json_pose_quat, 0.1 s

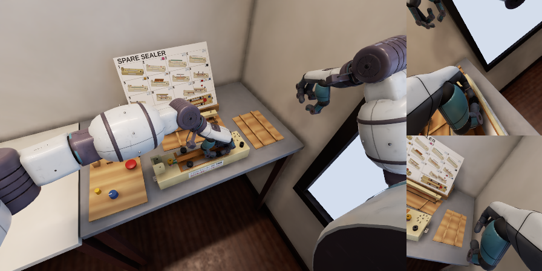R 471 -558 1081, 0 -1 -100, 97 -25 1, 10, tips 24 37 133, 26 80 136, 9 55 92. L 535 -266 885, -1 -1 -100, 17 99 -1, 7, tips 27 -38 132, 26 -76 135, 8 -56 78. Base. Head -24 48. Camera 154 -32 1497, 61 -27 -75, -41 -91 0
{"right": {"position": [0.471, -0.558, 1.081], "rotation": [0.005, 0.791, 0.612, -0.001], "gripper": 0.010, "thumb": [0.024, 0.037, 0.133], "index": [0.026, 0.080, 0.136], "middle": [0.009, 0.055, 0.092]}, "left": {"position": [0.535, -0.266, 0.885], "rotation": [0.006, -0.086, -0.996, 0.004], "gripper": 0.007, "thumb": [0.027, -0.038, 0.132], "index": [0.026, -0.076, 0.135], "middle": [0.008, -0.056, 0.078]}, "base": [0.000, 0.000, 0.000], "head": [-0.419, 0.846]}

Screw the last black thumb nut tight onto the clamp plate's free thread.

{"right": {"position": [0.471, -0.558, 1.080]}, "left": {"rotation": [0.005, -0.088, -0.996, 0.003], "gripper": 0.000, "thumb": [0.026, -0.052, 0.126], "index": [0.029, -0.062, 0.128]}}
